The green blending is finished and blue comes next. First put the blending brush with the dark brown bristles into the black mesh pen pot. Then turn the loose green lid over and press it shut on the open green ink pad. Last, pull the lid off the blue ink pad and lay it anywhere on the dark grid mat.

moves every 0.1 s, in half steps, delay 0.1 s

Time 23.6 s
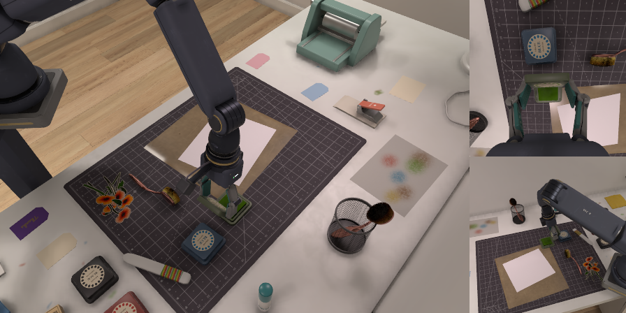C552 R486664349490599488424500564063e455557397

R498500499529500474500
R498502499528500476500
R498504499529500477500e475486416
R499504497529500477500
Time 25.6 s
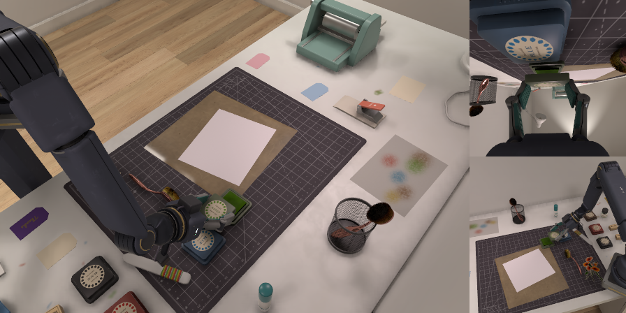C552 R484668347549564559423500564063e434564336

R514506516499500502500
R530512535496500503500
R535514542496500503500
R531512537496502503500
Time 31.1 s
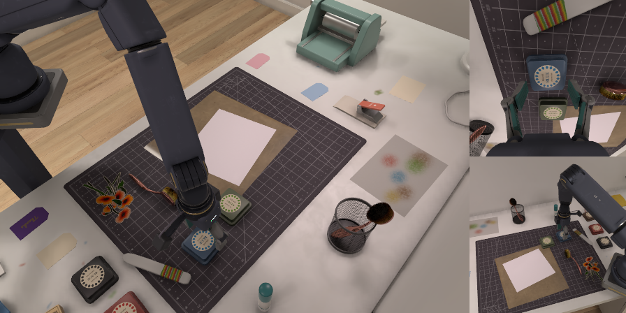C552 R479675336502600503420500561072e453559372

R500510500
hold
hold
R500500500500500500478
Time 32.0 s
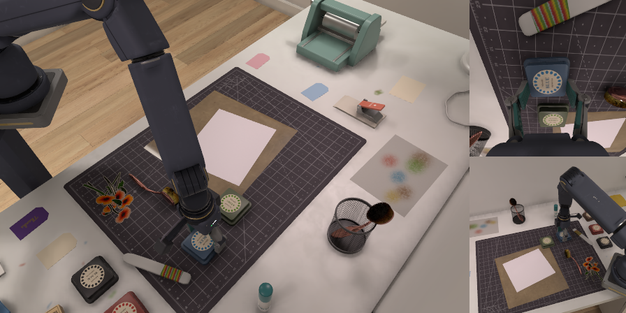C552 R479677336502600503420500561064e454560372

hold
hold
R500502500
R500508500506500496500
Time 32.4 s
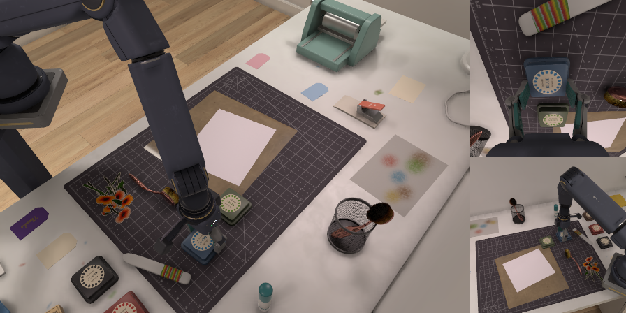C552 R479677336502600503420500561063e454560372

R500514500513500491500
R498514499518500487500
R498514499521500484500
R498512499522500482500
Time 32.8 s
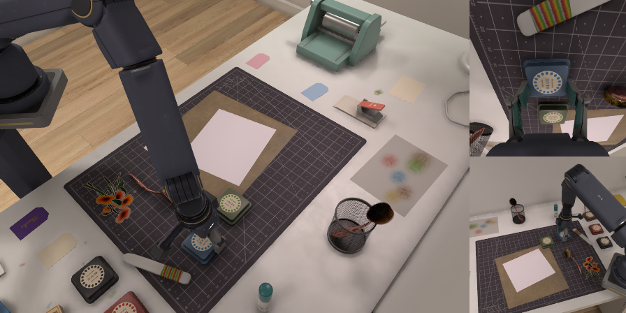C552 R479677336507599509421500561063e451559366

R498512499521500484500
R498506499513500491500
R500498500
R500492500
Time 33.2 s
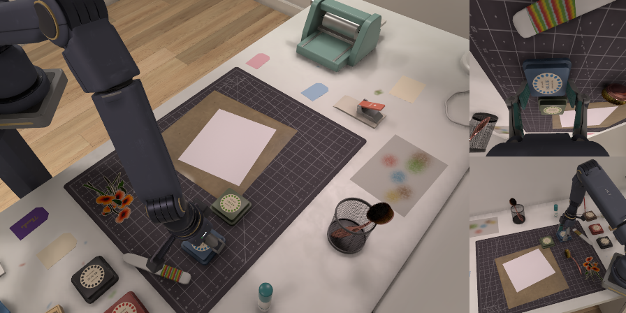C552 R478676335517596522420500561063e446558355

R500482500
R500468500
R500460500
R500472500
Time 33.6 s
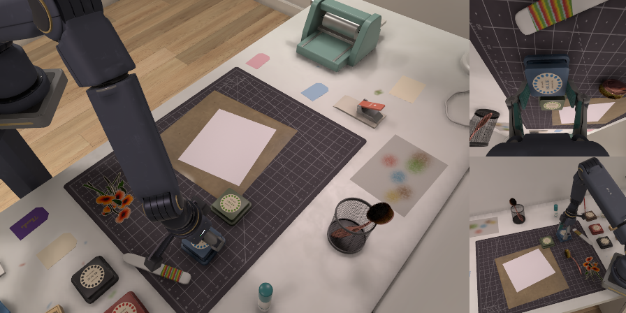C552 R478672335518596523421500561063e445555356

R500488500
R500496500
hold
hold
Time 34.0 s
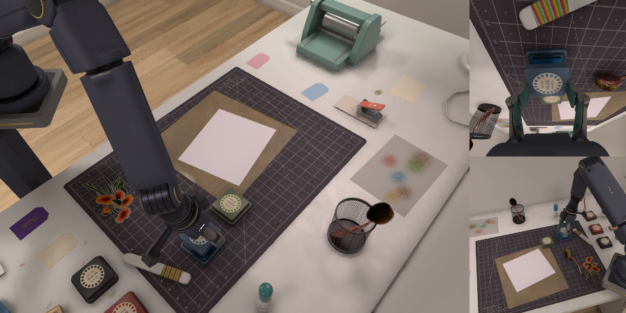C552 R478668335517596523420500561063e444552357

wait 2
R457504514497500501500e491482505
R413510531494500504500e479466501
R397512536490500506500e471462490
R403516534492500507500e471474481
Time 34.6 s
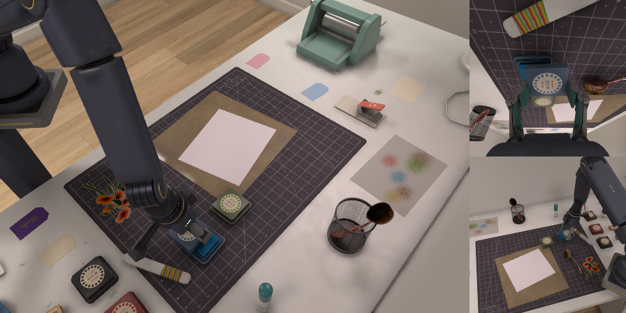C552 R469669338517596521421501561063e442548357

R424532527495500506500e478500467
R451546518497500505500
R476538508
R492520503499500502514
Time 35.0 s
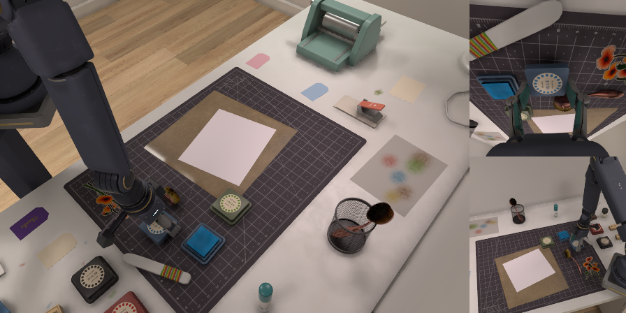C552 R453676344513598516421500561063e437548350

hold
R500502500
hold
hold
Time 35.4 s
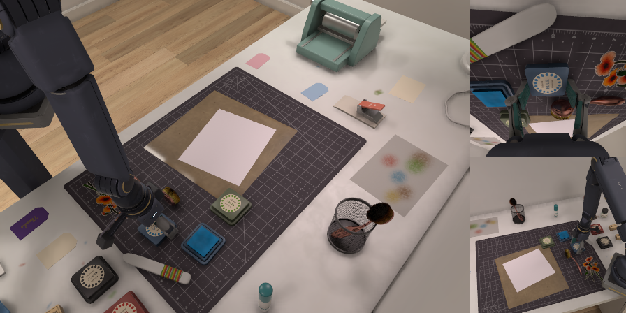C552 R452679344512598516421500561067e437550348

hold
R500496500
R500478500
R500458500
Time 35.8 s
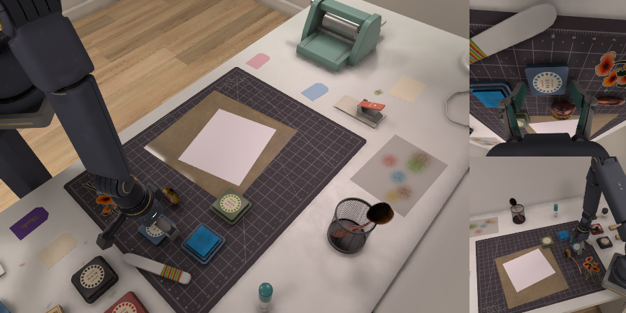C552 R452678344512598516421500561077e437549348

R500436500
R500418500
R500412500
R499420502
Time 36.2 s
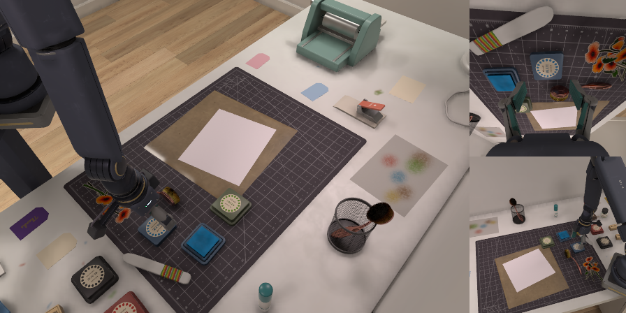C552 R452662344512598515421500561077e433535361

R500448500
R500476500
R500492500
hold
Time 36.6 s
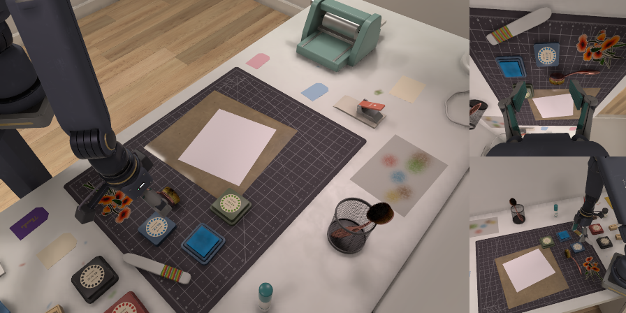C552 R452652345512598516421500561077e431530366

hold
hold
hold
hold
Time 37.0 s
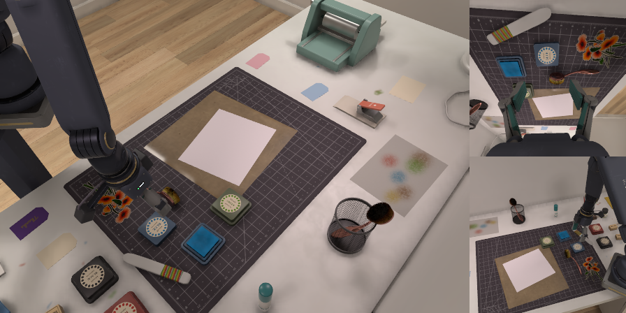C552 R452652344512598516421500561077e431530366

hold
hold
hold
hold
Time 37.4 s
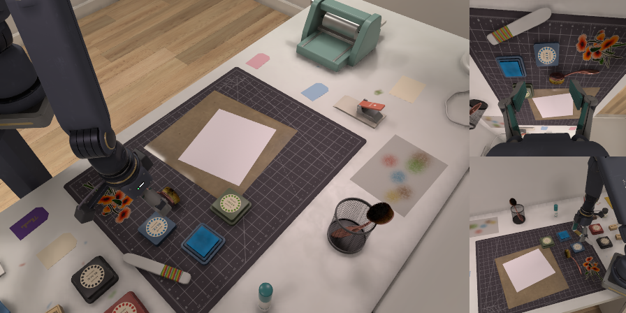C552 R452652344512598516421500561077e431530366

done
